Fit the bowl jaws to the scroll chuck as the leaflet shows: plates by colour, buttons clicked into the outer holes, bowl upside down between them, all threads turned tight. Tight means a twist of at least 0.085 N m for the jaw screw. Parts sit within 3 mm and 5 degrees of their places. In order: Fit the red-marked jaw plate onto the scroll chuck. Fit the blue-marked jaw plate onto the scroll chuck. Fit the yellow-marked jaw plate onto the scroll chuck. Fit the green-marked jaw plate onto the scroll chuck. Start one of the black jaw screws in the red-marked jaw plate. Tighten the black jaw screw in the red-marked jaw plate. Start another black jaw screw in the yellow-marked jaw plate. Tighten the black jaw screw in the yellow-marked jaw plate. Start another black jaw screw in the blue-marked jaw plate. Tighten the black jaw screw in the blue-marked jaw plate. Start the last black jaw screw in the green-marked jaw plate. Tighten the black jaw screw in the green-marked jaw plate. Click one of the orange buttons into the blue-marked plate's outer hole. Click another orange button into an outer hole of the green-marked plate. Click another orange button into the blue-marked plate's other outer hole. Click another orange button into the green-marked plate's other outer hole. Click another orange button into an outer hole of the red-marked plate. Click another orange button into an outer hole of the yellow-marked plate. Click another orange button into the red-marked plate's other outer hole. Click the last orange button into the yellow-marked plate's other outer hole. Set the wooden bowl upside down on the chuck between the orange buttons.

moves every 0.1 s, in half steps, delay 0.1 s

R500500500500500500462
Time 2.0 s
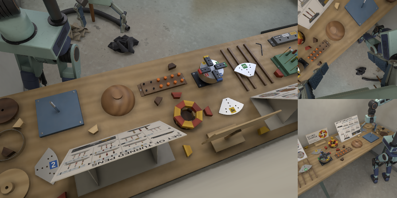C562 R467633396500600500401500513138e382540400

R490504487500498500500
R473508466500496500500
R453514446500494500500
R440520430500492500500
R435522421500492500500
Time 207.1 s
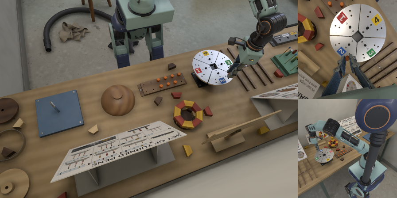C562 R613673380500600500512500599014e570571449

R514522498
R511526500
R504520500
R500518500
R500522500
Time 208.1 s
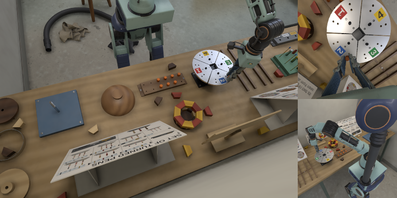C562 R615678379500600500512500599014e572574447

hold
hold
R500496500500500500513
hold
hold
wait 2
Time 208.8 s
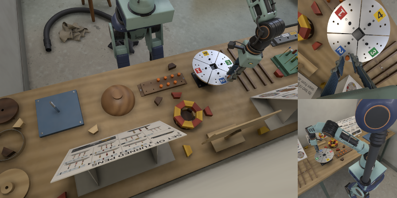C562 R615677379500600500512500599028e572574448

hold
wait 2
R493476503500496500500
R476456506500492500500
R443464515500480500500
R410488523500466500500
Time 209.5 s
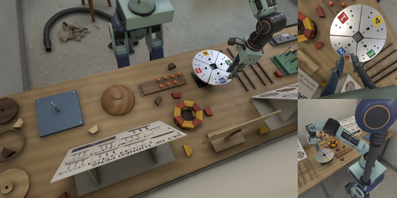C562 R611672380500600500507500600028e570570449

R393500531500460500500
R393498531501460502500
R392498529501460502500
R393500526501462502500
R394500528501462502500
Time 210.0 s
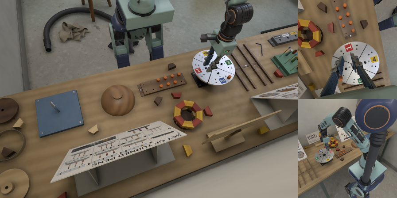C562 R583671388501600499471501596027e552554453

R395504530501462502500
R404524526501464502500
R423552519503472501500
R457578511502484504500
R485592505501494502500e551536457
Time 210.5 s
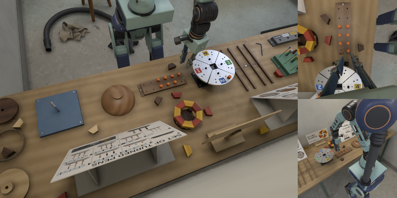C562 R558679394501600500443501582028e538546453

R500582500
R500564500
R498548501
R498538501
R500520500
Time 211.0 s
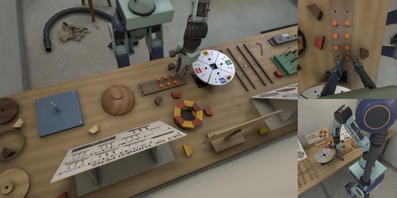C562 R558698394500600500442500582027e548555443

hold
hold
hold
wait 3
R502500499
hold
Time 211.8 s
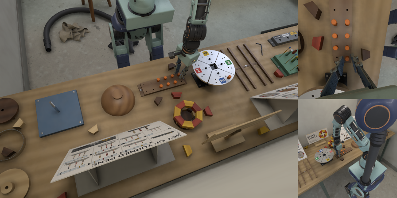C562 R558699394500600500442500582028e549556441

R502502499
R500502500500500500472
R500500500
hold
hold
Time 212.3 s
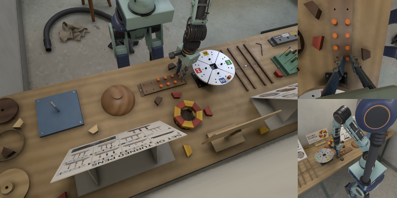C562 R558700394500600500442500582016e549556441

hold
hold
hold
hold
R500474500
R500442500
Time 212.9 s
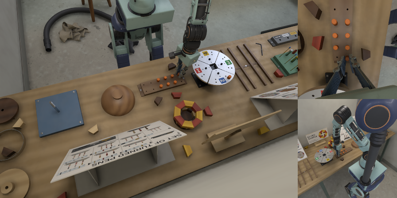C562 R558700394500600500442500582014e549556441

R500414500
R504402500
R522400499501500502500
R541410499
R570440499
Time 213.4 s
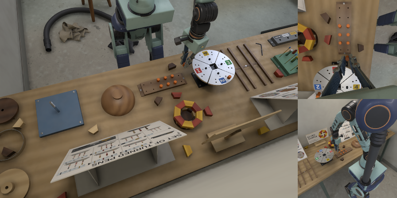C562 R561675394501600500442501582014e538546454

R594470499
R609490499
R612500500
R609502499
R609502499
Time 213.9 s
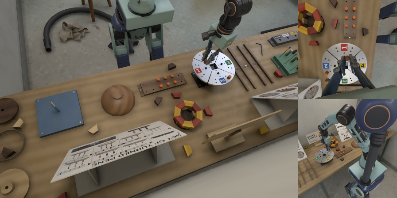C562 R584669395499600500442499582014e547550456

R607500500
R608500502
R601502501
R588506500
R555516500
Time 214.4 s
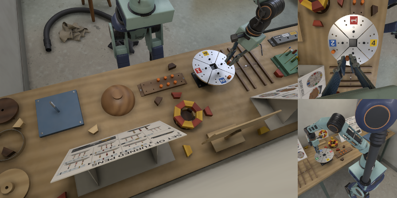C562 R615669395499600500442499581014e562561454

R526524499e524524500
R508518499e512512503
Re503502501
hold
hold
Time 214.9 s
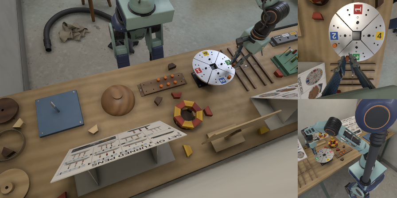C562 R621673395500600500442500582014e568567454

hold
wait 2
R505512502
R510524507
R509526505
R503522501
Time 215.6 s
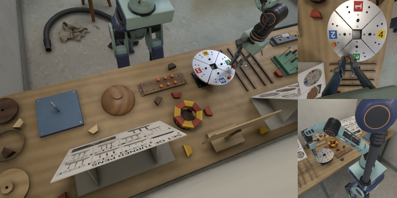C562 R622676396500600500442500582014e569568454

R500520500
R500522500
R500520500
hold
R500506500
